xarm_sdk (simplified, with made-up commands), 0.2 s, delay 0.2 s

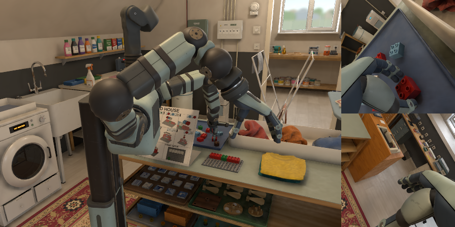R 435 -356 442, 0 0 -100, 100 0 0, 81, tips 13 -10 103, 18 89 104, 3 90 105, -11 90 102. L 386 592 26, -1 0 -100, -8 -100 1, 44, tips 13 -11 104, 20 -67 105, 5 -67 105, -8 -34 55. Base. Camera 311 -975 701, -12 94 -31, 99 12 -2
right.set_servo_cartesian([435.4, -355.7, 441.6, -179.9, 0.1, 90.0])
right.set_gripper_position(850)
right.move_thumb(12.6, -10.4, 103.3)
right.move_index(17.7, 89.0, 104.3)
right.move_middle(3.3, 89.6, 105.3)
right.move_ring(-10.5, 89.9, 102.2)
left.set_servo_cartesian([386.3, 592.2, 25.6, 179.7, 0.8, -4.7])
left.set_gripper_position(463)
left.move_thumb(12.9, -10.9, 104.1)
left.move_index(20.0, -67.4, 105.1)
left.move_middle(5.1, -67.4, 105.1)
left.move_ring(-8.4, -33.9, 55.3)
base.move(0.0, 0.0, 0.0)

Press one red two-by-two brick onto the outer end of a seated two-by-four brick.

right.set_servo_cartesian([435.2, -355.9, 441.6, -179.8, 0.0, 90.0])
left.set_servo_cartesian([386.6, 591.7, 24.3, 179.7, 0.7, -4.7])
left.set_gripper_position(390)
left.move_thumb(12.8, -15.4, 104.1)
left.move_index(20.0, -63.4, 105.1)
left.move_middle(5.1, -63.4, 105.1)
left.move_ring(-8.4, -33.9, 55.4)
base.move(-0.1, 0.0, 0.0)
